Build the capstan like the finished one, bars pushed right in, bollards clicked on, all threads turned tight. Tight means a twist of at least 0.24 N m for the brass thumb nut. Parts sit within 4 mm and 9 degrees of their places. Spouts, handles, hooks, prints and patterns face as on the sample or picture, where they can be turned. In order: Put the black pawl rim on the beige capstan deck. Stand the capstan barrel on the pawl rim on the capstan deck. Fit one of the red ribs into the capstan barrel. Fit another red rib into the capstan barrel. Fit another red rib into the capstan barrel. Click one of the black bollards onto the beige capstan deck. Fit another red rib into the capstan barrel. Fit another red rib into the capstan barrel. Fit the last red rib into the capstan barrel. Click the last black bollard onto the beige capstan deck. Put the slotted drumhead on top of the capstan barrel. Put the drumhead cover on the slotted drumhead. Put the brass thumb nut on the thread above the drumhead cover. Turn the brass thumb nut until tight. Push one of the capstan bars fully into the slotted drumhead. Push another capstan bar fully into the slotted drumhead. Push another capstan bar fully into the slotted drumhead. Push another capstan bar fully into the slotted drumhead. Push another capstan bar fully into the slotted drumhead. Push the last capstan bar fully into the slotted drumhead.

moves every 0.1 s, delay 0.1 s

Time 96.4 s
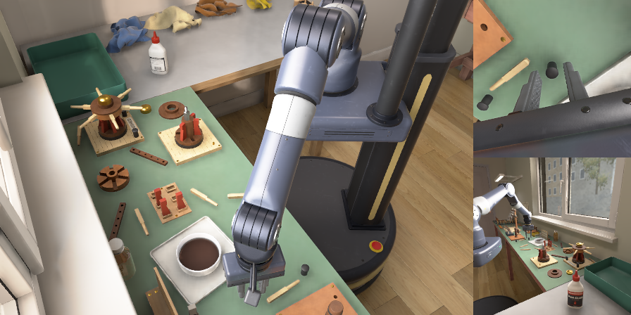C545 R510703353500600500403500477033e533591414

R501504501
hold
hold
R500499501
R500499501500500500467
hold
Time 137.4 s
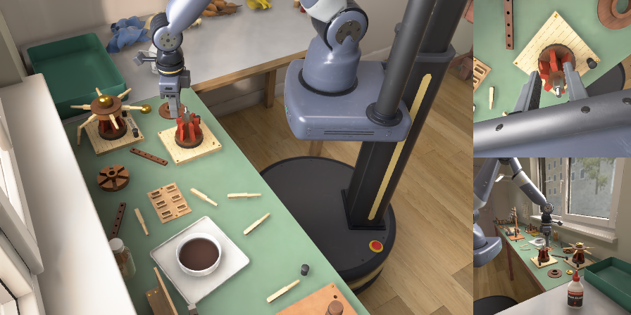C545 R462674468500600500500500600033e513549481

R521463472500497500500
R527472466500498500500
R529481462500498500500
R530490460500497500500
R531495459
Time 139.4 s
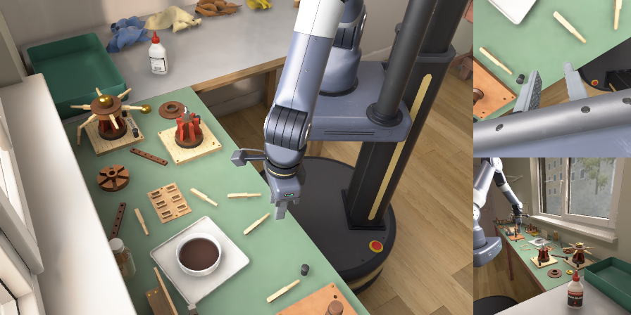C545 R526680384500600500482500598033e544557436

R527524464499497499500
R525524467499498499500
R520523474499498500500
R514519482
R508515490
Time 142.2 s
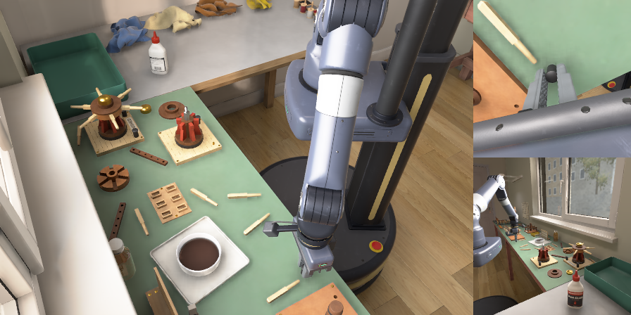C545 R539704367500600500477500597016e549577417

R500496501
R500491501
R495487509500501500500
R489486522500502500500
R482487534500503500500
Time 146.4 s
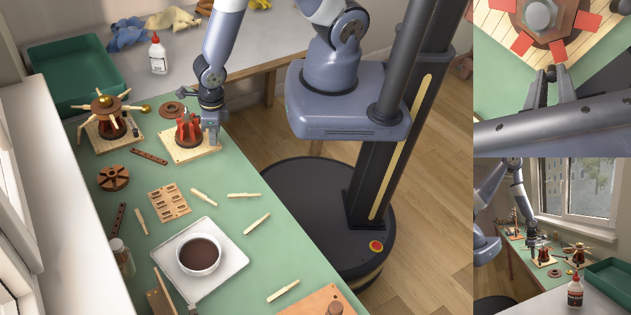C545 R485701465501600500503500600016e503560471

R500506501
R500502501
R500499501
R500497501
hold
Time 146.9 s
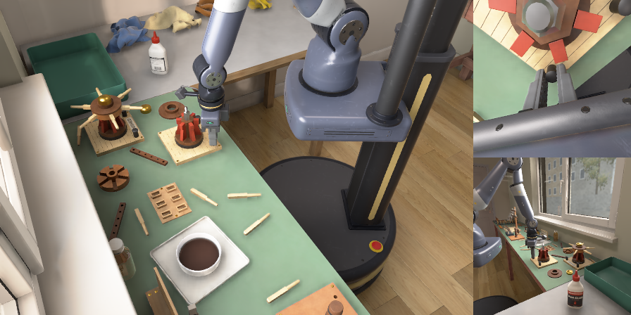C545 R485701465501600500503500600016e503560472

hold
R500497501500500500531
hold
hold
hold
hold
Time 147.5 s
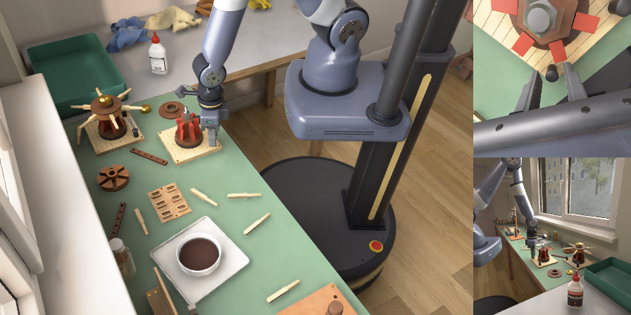C545 R485700465501600500503500600041e504559472

hold
R501497500
R501492500
R500483500500501500500
R500473500500504500500
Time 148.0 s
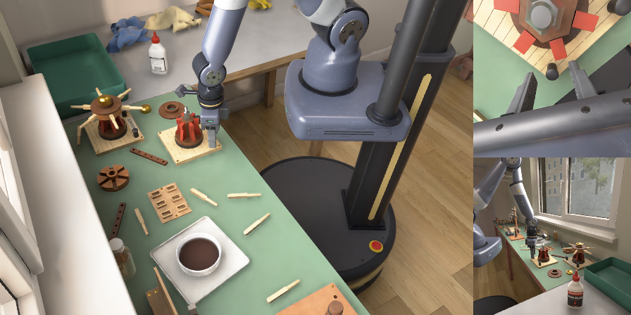C545 R485698465501600500503500600047e506556473

R497463499500508500500
R492456497500512500500
R484456493500514500500
R474461488500515500500
R465471484500515500500
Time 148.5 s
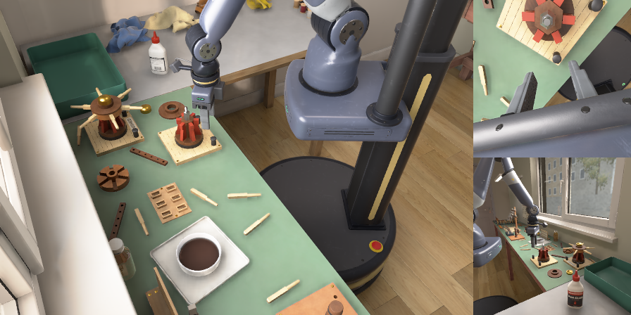C545 R480677462501600500523500597047e521545477

R459484481500514500500
R455495479500514500500
R454504479500515500500
R455510479499515501500
R456514480499515501500
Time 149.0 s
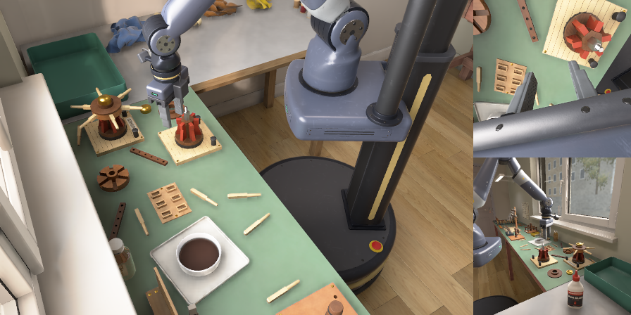C545 R459671452501600500546499589047e512552473

R456518480500515501500
R458521481500514500500
R460522481500514500500
R461524482500514501500
R464524483500513501500
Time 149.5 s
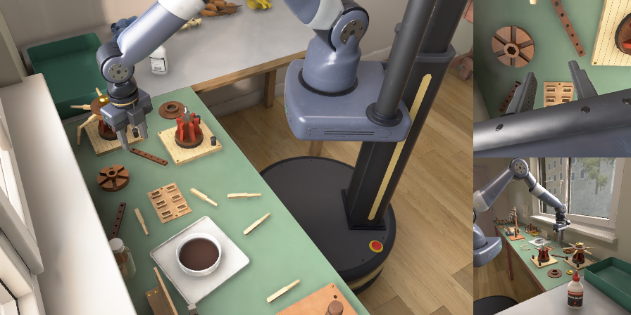C545 R436682440501600500569499573047e496570466

R470522486499512501500
R479517490499509501500
R487512494500506501500
R494507497
hold
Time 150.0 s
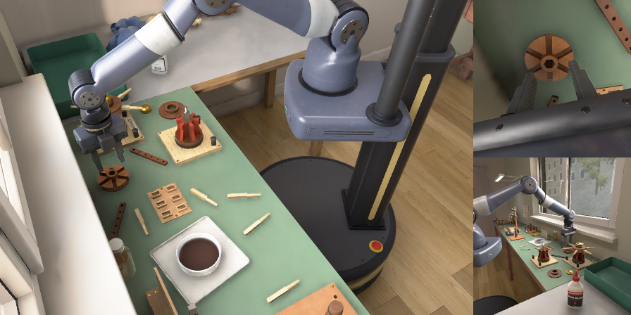C545 R421693432501600500582499557047e486590461

hold
hold
R501504501
R501509502
R501515502
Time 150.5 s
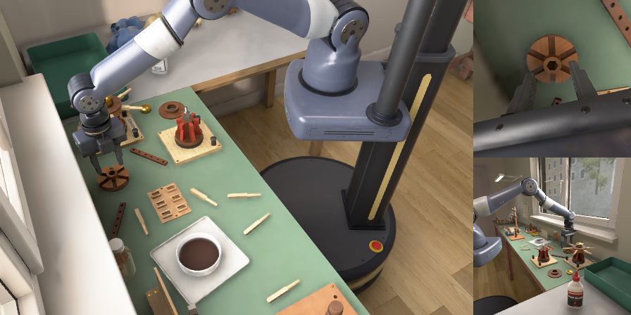C545 R421696432500600500582500558047e486591461

R501516501
R501513500
R501509501
hold
R501500501
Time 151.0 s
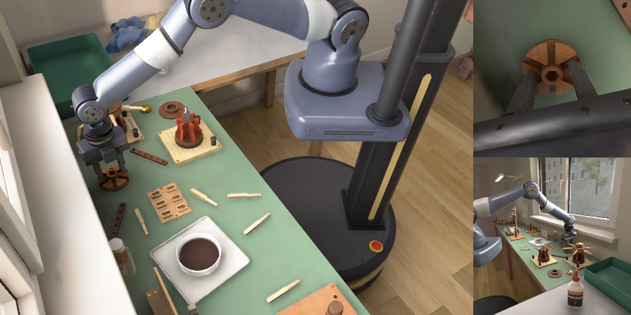C545 R421702433500600500582500558047e484595460

hold
hold
R500499500500501500460
R500499501500501500460
R501499501500500500460
R501499501499500500465
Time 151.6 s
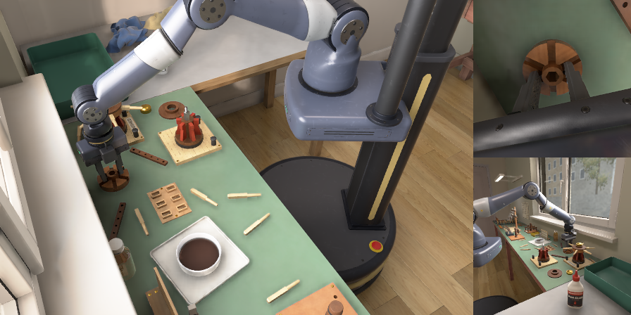C545 R421702433500600500582500557031e484595460

hold
hold
R501498501
R501494501
R502487501500499501500
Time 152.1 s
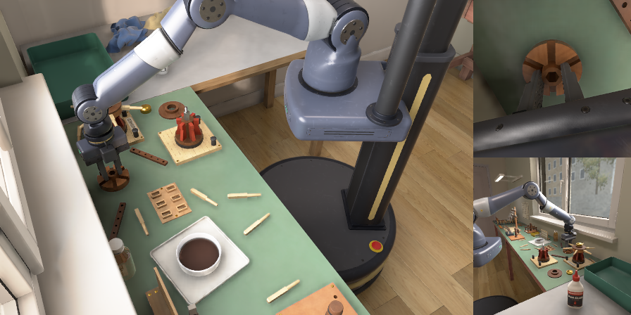C545 R421701433501600499582500557027e484594460

R505477504
R510467508500498500500
R519461515500497499500
R527460520500497500500
R532463524500497500500
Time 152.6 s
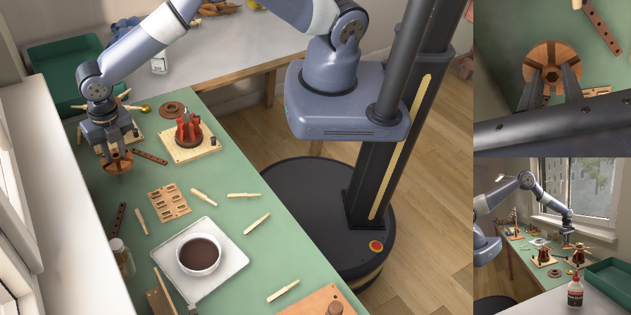C545 R428685438500600499580501560027e492576465

R534467526501497499500
R535470528501497499500
R537472528500496500500
R539474530500496500500
R540477531500497499500
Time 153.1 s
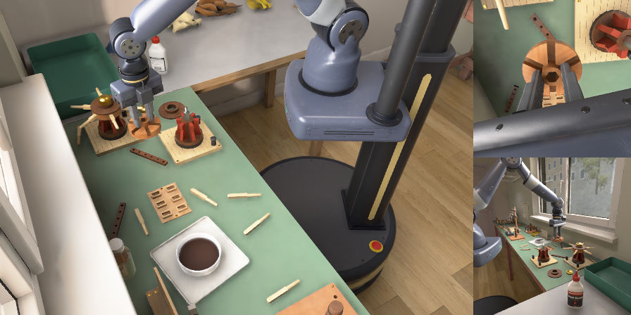C545 R447669454500600500576501566027e508555475

R541481531500497499500
R541486531500497500500
R535496527501497500500
R527506521501498499500
R515511511500499499500
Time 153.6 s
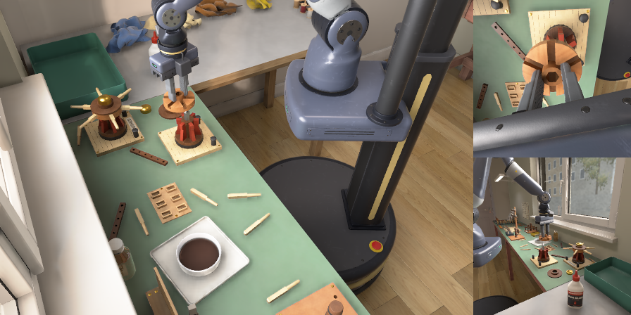C545 R466665469500600500572500569027e522544483

R506511505
R501507501
hold
hold
hold
hold
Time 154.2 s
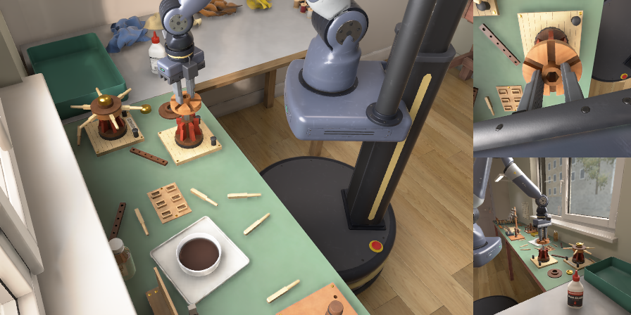C545 R468668470501600500572500569027e520545483

R500503500
R500507500
R501511501
R501512501
R500510501
R501510500
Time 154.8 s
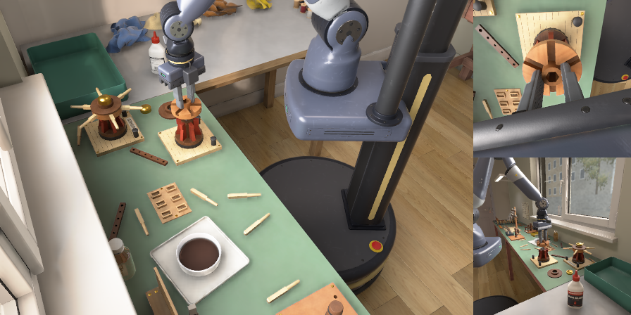C545 R467673470500600500572500569027e516547482

R501512500
R501514501
R501511501
R501507501
hold
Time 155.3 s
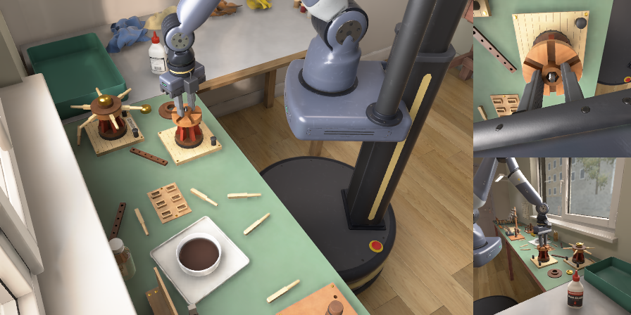C545 R467679470500600500572500569027e512550481

hold
R501500500
hold
R501500501500500500534
hold
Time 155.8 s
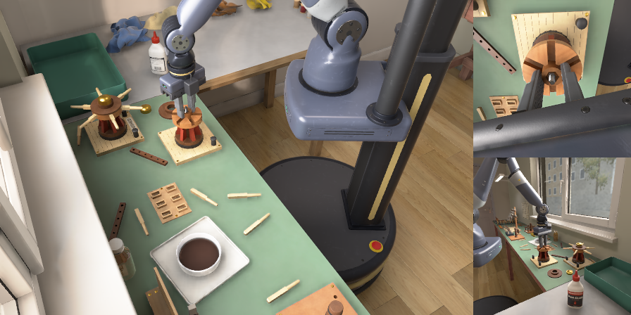C545 R468680470500600500572500569029e512550481

hold
R500500500
hold
hold
R500498500
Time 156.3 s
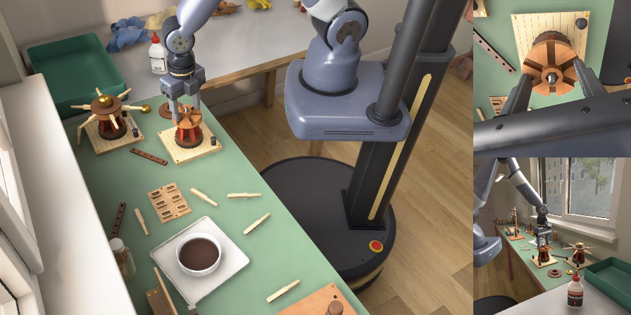C545 R468680470500600500572500569061e512550481

R501494500
R501488501
R499480506
R495476513
R489488527
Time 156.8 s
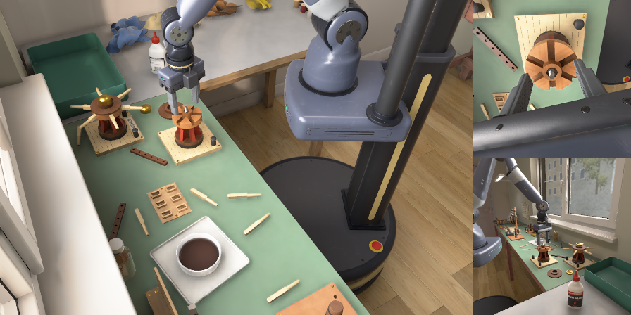C545 R467674471500600500572500570061e515548482

R482506540
R480520546500501500500
R481525545
R482528542
R483531538
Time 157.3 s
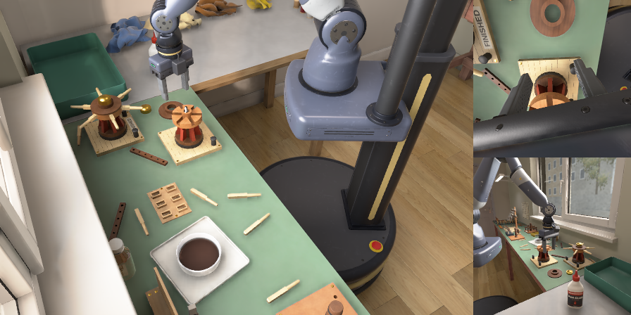C545 R456682494500600499572500569061e505555494

R487531531
R491530524
R495522513500501501500
R498514505
R500506501
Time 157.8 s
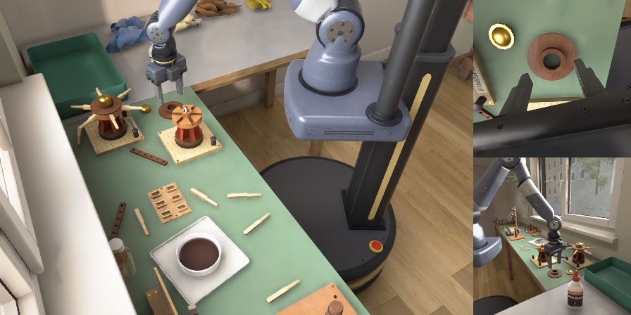C545 R451696505500600499573500568061e495565501

hold
R501500500
hold
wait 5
R501504500
R501510500
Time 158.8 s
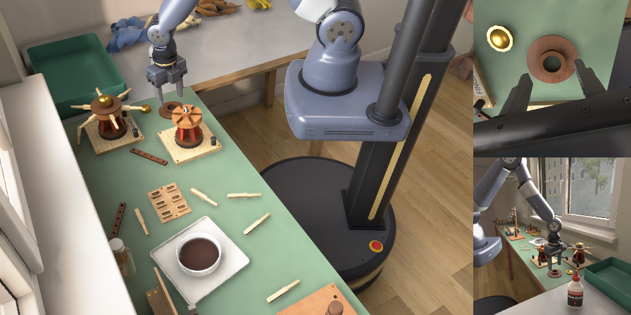C545 R451697505500600500573500568061e494566501

R500515500
R500517500
R501514500
R501509500
hold
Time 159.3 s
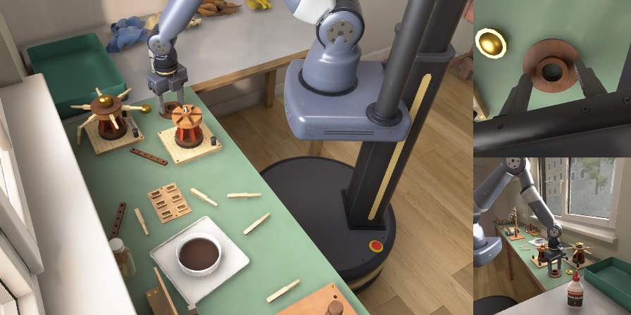C545 R451704505500600500573500568061e490571501

hold
R500499501
hold
hold
hold
R501499500500500500460
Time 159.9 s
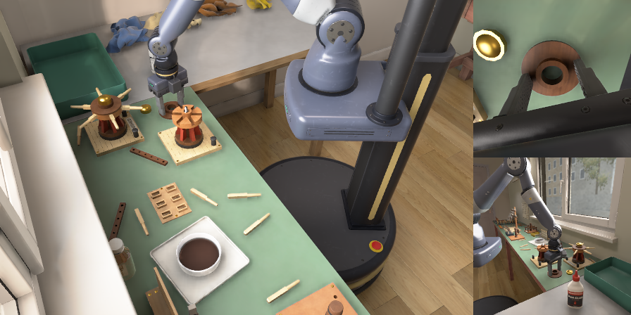C545 R451705505500600500573500568061e490572501

R501499500500500500460
R501500500500500500460
R501500500500500500460
R500500500500500500490
R500500500500500500490
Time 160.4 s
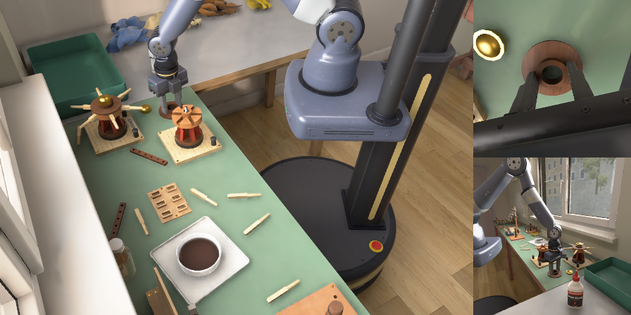C545 R451705505500600499573500568041e490572501

R501497500500500500490
R501492500
R501483499499499500500
R502472497499498500500
R504463493498497501500
R507456487497496501500
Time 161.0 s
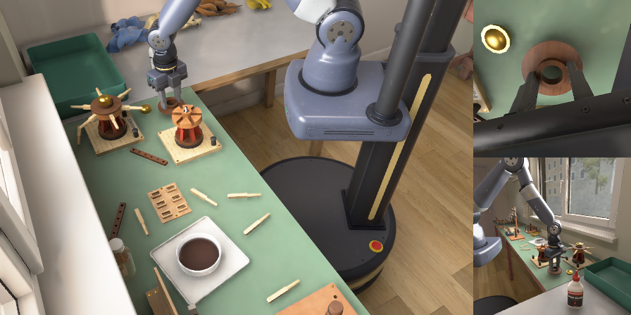C545 R451696504500600498572501570041e496563500

R510454481496496500500
R513455474496496500500
R515461469496495500500
R517465465497495500500
R519471461497496500500
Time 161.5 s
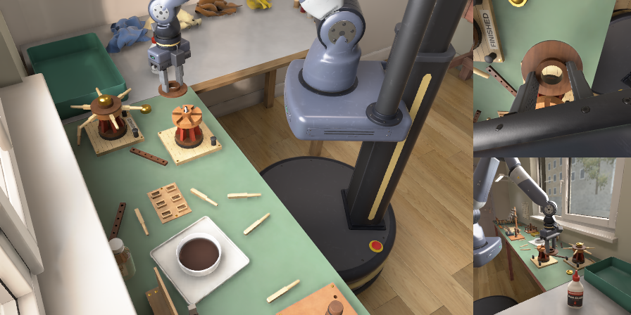C545 R458673491499600492566507575041e513548494

R521477458496496500500
R519489461496496500500
R515504469497497500500
R510513480497498500500
R505514491
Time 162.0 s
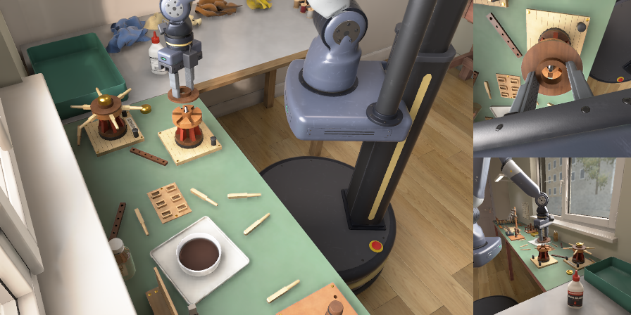C545 R467668471500599487561511579041e520544487

R501509499
R500504501
hold
hold
hold
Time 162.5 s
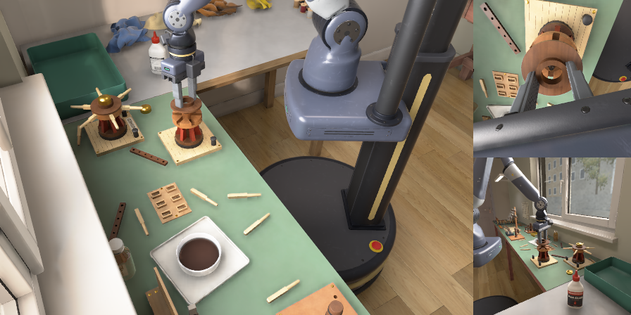C545 R468671470500599485560512579041e518546487

R501502501
R501504501
R500506500
R500506500
R500505500
R501505501
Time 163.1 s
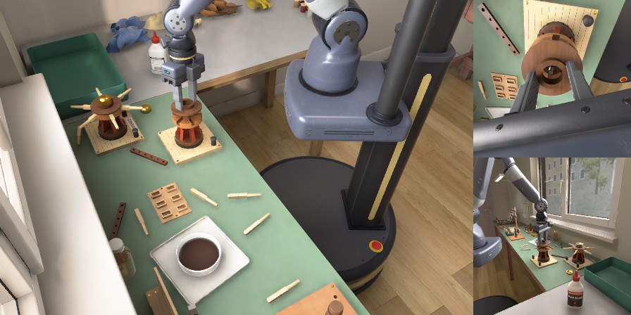C545 R468674470500599486560512579041e516547486

R501504501
R501502500500501500500
R501501498500506499500
R500500497501512498500
R500501498504516498500
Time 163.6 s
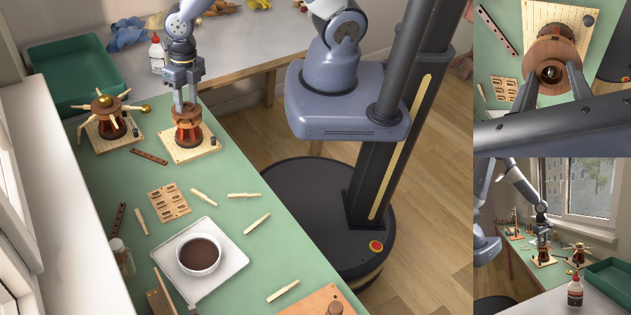C545 R468676469500599486565511575041e515548486

R501501499507516498500
R501502499507516499500
R501503500506515499500
R501504501504510499500
R501504501503503499500
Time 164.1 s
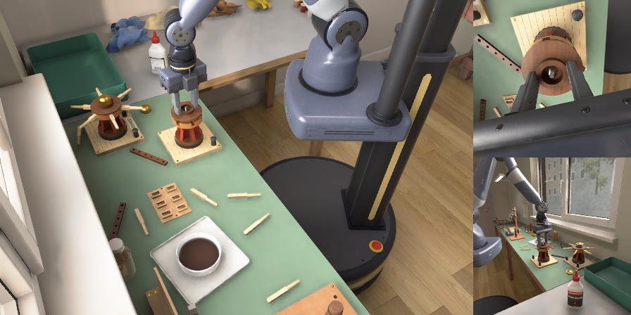C545 R468677469500600498584502554041e514549482

R500503501
R500502500
hold
hold
R501500501
R501500501500500500513
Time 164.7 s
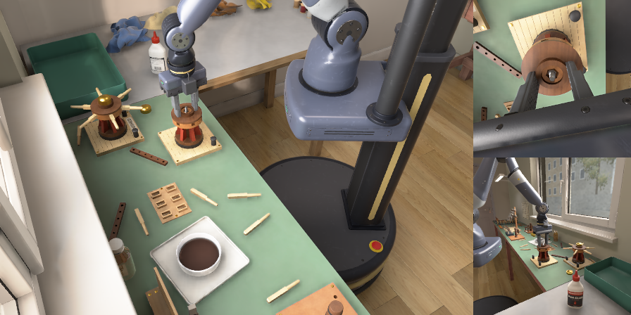C545 R468678469500600500584500554041e513549481

hold
hold
hold
R501497500
R501492500
